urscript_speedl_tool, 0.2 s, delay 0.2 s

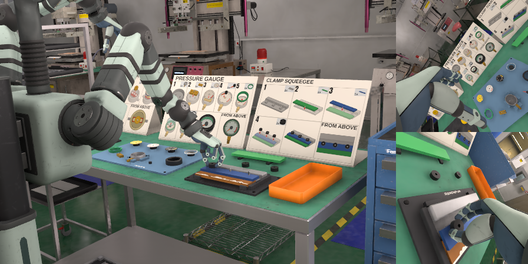R 19 451 1409, 0 100 0, 96 0 -30, 18, tips 14 24 104, 20 54 104, 4 56 105, -8 35 47. L -289 79 1608, 0 100 0, -64 0 -77, 81, tips 13 10 103, 18 -89 104, 3 -89 105, -11 -90 102. Base. Camera 1298, -1 24 97, 100 6 0

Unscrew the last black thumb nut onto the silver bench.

speedl(in_tool([-0.002, -0.006, 0.001, 0.02, -0.04, -1.84]), a=5) # right
rq_move(245) # right
set_thumb([0.002, 0.010, -0.005]) # right
set_index([-0.004, -0.009, -0.001]) # right
set_middle([0.000, -0.009, 0.000]) # right
set_ring([0.000, 0.000, 0.000]) # right
speedl(in_tool([0.002, -0.001, 0.000, 0.00, 0.00, 0.00]), a=5) # left
rq_move(0) # left
set_thumb([0.000, 0.000, 0.000]) # left
set_index([0.000, 0.000, 0.000]) # left
set_middle([0.000, 0.000, 0.000]) # left
set_ring([0.000, 0.000, 0.000]) # left
set_base([0.000, 0.000, 0.00])
